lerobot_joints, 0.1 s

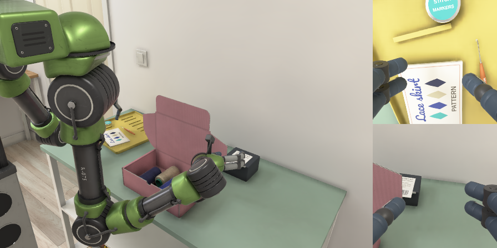R joints 58 -9 137 78 -108 32, 441 -392 1052, 97 -4 -24, 2 -97 24, 64, tips 0 -41 145, 12 40 147, -12 40 147. L joints 24 20 98 27 -89 135, 587 402 883, -1 6 -100, 89 -45 -3, 59, tips 0 38 145, 12 -37 147, -12 -38 147. Torso joints 580. Base. Camera -256 -760 1553, 71 55 -45, 62 -78 2
{"right_j1.pos": 58.1, "right_j2.pos": -9.2, "right_j3.pos": 136.7, "right_j4.pos": 78.1, "right_j5.pos": -107.6, "right_j6.pos": 32.5, "right_grip.pos": 51, "right_thumb_x.pos": 0.0, "right_thumb_y.pos": -41.1, "right_thumb_z.pos": 145.4, "right_index_x.pos": 11.5, "right_index_y.pos": 39.9, "right_index_z.pos": 146.7, "right_middle_x.pos": -11.5, "right_middle_y.pos": 39.9, "right_middle_z.pos": 146.7, "left_j1.pos": 24.2, "left_j2.pos": 20.1, "left_j3.pos": 97.6, "left_j4.pos": 26.9, "left_j5.pos": -89.4, "left_j6.pos": 134.9, "left_grip.pos": 47, "left_thumb_x.pos": 0.0, "left_thumb_y.pos": 38.4, "left_thumb_z.pos": 145.2, "left_index_x.pos": 11.5, "left_index_y.pos": -37.4, "left_index_z.pos": 146.9, "left_middle_x.pos": -11.5, "left_middle_y.pos": -37.9, "left_middle_z.pos": 146.6, "t1.pos": 579.7, "forward.pos": 0.0, "left.pos": 0.0, "turn_left.pos": 0.0}

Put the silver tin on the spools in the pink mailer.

{"right_j1.pos": 58.2, "right_j2.pos": -9.2, "right_j3.pos": 136.7, "right_j4.pos": 78.1, "right_j5.pos": -107.6, "right_j6.pos": 32.5, "right_grip.pos": 51, "right_thumb_x.pos": 0.0, "right_thumb_y.pos": -40.7, "right_thumb_z.pos": 145.6, "right_index_x.pos": 11.5, "right_index_y.pos": 40.4, "right_index_z.pos": 146.7, "right_middle_x.pos": -11.5, "right_middle_y.pos": 40.4, "right_middle_z.pos": 146.7, "left_j1.pos": 28.9, "left_j2.pos": 27.0, "left_j3.pos": 85.4, "left_j4.pos": 28.0, "left_j5.pos": -83.7, "left_j6.pos": 135.9, "left_grip.pos": 47, "left_thumb_x.pos": 0.0, "left_thumb_y.pos": 37.9, "left_thumb_z.pos": 145.2, "left_index_x.pos": 11.5, "left_index_y.pos": -37.1, "left_index_z.pos": 146.9, "left_middle_x.pos": -11.5, "left_middle_y.pos": -38.1, "left_middle_z.pos": 146.6, "t1.pos": 579.7, "forward.pos": 0.0, "left.pos": 0.1, "turn_left.pos": 0.0}
